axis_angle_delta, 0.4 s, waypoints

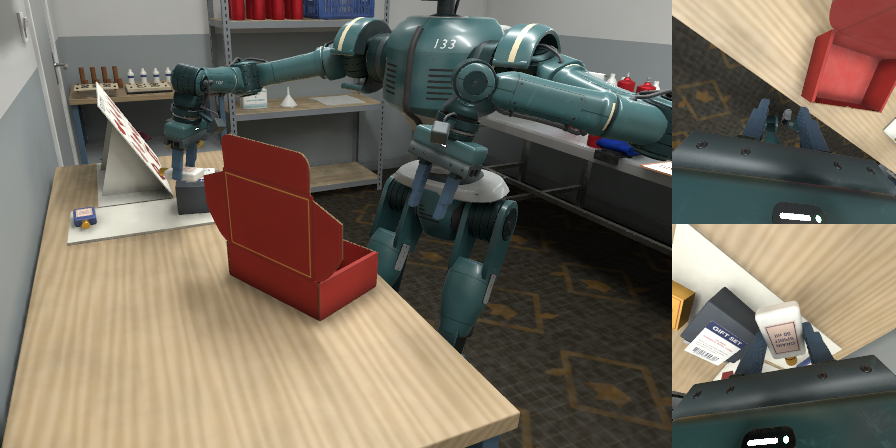R 496 -372 146, 9 -16 -98, 87 48 0, 49. L 415 231 201, 19 -18 -97, -1 -98 18, 40. Base. Camera 1114 659 517, -68 -61 -40, -67 74 1

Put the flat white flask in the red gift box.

right position: -4.2 16.4 0.4; rotation: 0.01 0.00 -1.00 11.5; gripper: 3.8
left position: 0.0 0.0 0.0
base: 0.0 0.0 0.0
